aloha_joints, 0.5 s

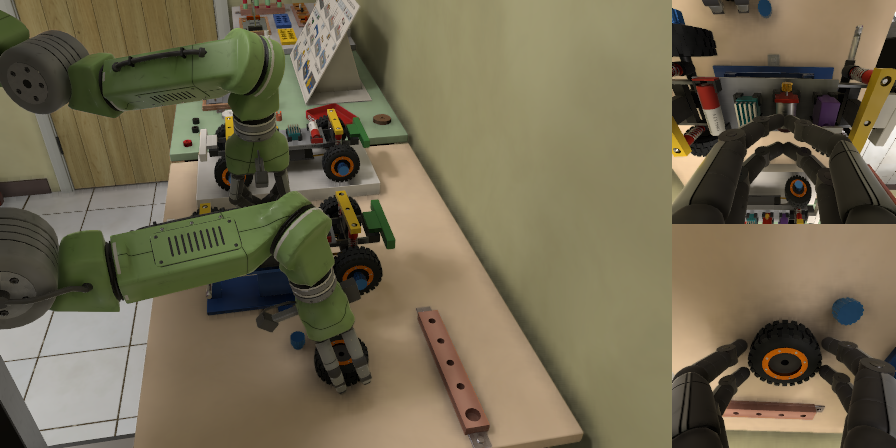R joints -11 -3 29 65 26 -91 -59, 535 -114 26, 25 3 -97, -12 99 0, 83, tips 18 -48 147, 18 50 147, -18 50 147, -18 -50 147. L joints -22 -25 78 49 42 -135 69, 440 90 166, -1 15 -99, -100 1 1, 0, tips 18 6 146, 18 -6 147, -18 -6 147, -18 5 147. Torso joints 820. Base. Camera 431 -670 670, 14 80 -58, 99 -17 0
[-0.379, -0.435, 1.369, 0.858, 0.733, -2.350, 1.210, 0.00, 0.018, 0.006, 0.146, 0.018, -0.006, 0.147, -0.018, -0.006, 0.147, -0.018, 0.005, 0.147, -0.192, -0.052, 0.500, 1.130, 0.450, -1.584, -1.031, 0.65, 0.018, -0.048, 0.147, 0.018, 0.050, 0.147, -0.018, 0.050, 0.147, -0.018, -0.050, 0.147, 0.820, 0.000, 0.000, 0.000]

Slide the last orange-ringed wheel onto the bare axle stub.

[-0.385, -0.421, 1.336, 0.853, 0.705, -2.325, 1.204, 0.00, 0.019, -0.001, 0.144, 0.018, 0.004, 0.143, -0.018, 0.003, 0.143, -0.018, -0.004, 0.143, -0.190, -0.043, 0.499, 1.120, 0.456, -1.592, -1.030, 0.41, 0.018, -0.015, 0.141, 0.018, 0.003, 0.136, -0.018, 0.003, 0.136, -0.018, -0.003, 0.136, 0.819, 0.000, 0.000, 0.000]
